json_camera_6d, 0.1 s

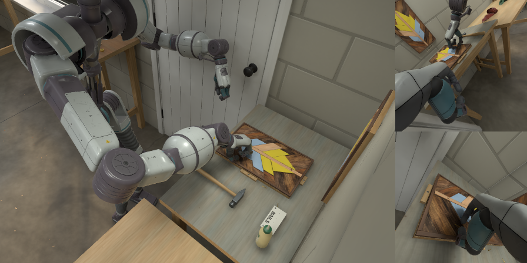R 189 119 1292, 14 75 64, 86 -41 29, 2, tips 24 42 133, 27 74 135, 9 55 93. L 119 -184 1534, -3 69 72, -36 -68 64, 4, tips 24 -41 133, 27 -75 136, 9 -55 93. Base. Camera 1897, 3 -69 -73
{"right": {"position": [0.189, 0.119, 1.292], "rotation": [-0.481, -0.512, 0.712, 0.865, -0.410, 0.290], "gripper": 0.002, "thumb": [0.024, 0.042, 0.133], "index": [0.027, 0.074, 0.135], "middle": [0.009, 0.055, 0.093]}, "left": {"position": [0.119, -0.184, 1.534], "rotation": [-0.933, 0.243, -0.267, -0.359, -0.684, 0.635], "gripper": 0.004, "thumb": [0.024, -0.041, 0.133], "index": [0.027, -0.075, 0.136], "middle": [0.009, -0.055, 0.093]}, "base": [0.000, 0.000, 0.000]}

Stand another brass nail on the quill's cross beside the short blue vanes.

{"right": {"position": [0.189, 0.121, 1.294], "rotation": [-0.481, -0.512, 0.712, 0.865, -0.409, 0.290], "gripper": 0.002, "thumb": [0.024, 0.043, 0.133], "index": [0.027, 0.074, 0.135], "middle": [0.009, 0.055, 0.093]}, "left": {"position": [0.120, -0.184, 1.534], "rotation": [-0.933, 0.243, -0.267, -0.359, -0.683, 0.635], "gripper": 0.004, "thumb": [0.024, -0.041, 0.133], "index": [0.027, -0.075, 0.135], "middle": [0.009, -0.055, 0.093]}, "base": [0.000, 0.000, 0.000]}
